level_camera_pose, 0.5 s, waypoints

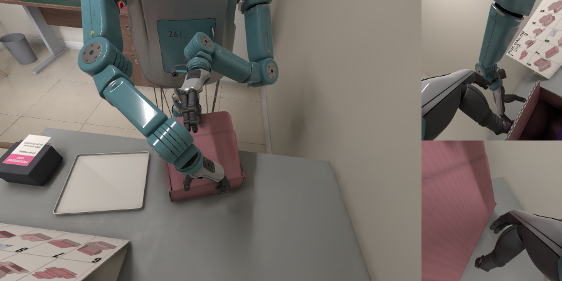R 4 503 242, -18 98 -10, 98 19 10, 73, tips 15 3 124, 21 91 125, 4 91 126. L -21 363 356, 15 79 -60, 16 58 80, 96, tips 16 6 124, 21 -106 124, 4 -107 125. Base. Camera 1333, 4 77 63, 100 -5 0
R501626311482598490598519510073t500500500i500500500m500500500 L495591339515579440516558580096t500500500i500500500m500500500 B500500500

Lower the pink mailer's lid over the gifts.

R501628312483598490598518510073t500499500 L495591338515581444511555583096t502501499i500500501m501500500
